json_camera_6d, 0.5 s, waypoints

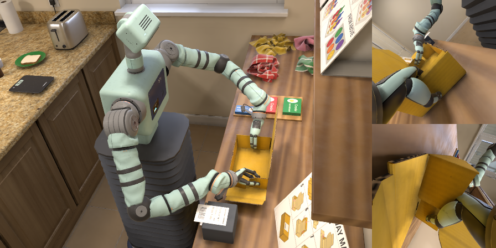R 283 229 1436, 92 39 7, 22 -64 73, 0, tips 13 33 104, 18 43 105, 4 43 104. L 303 92 1622, 8 84 54, 26 -54 80, 11, tips 13 -32 102, 17 -55 105, 3 -55 105. Base. Camera 1162, -11 -76 -64
{"right": {"position": [0.283, 0.229, 1.436], "rotation": [-0.334, 0.656, 0.677, 0.221, -0.644, 0.733], "gripper": 0.000, "thumb": [0.013, 0.033, 0.104], "index": [0.018, 0.043, 0.105], "middle": [0.004, 0.043, 0.104]}, "left": {"position": [0.303, 0.092, 1.622], "rotation": [-0.962, -0.082, 0.262, 0.263, -0.542, 0.798], "gripper": 0.011, "thumb": [0.013, -0.032, 0.102], "index": [0.017, -0.055, 0.105], "middle": [0.003, -0.055, 0.105]}, "base": [0.000, 0.000, 0.000]}

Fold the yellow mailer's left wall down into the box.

{"right": {"position": [0.284, 0.232, 1.438], "rotation": [-0.316, 0.665, 0.677, 0.217, -0.644, 0.734], "gripper": 0.000, "thumb": [0.016, 0.059, 0.091], "index": [0.016, 0.025, 0.095], "middle": [0.004, 0.036, 0.100]}, "left": {"position": [0.302, 0.093, 1.618], "rotation": [-0.962, -0.084, 0.259, 0.244, -0.692, 0.680], "gripper": 0.000, "thumb": [0.016, -0.052, 0.093], "index": [0.017, -0.036, 0.098], "middle": [0.003, -0.045, 0.101]}, "base": [0.000, 0.000, 0.000]}
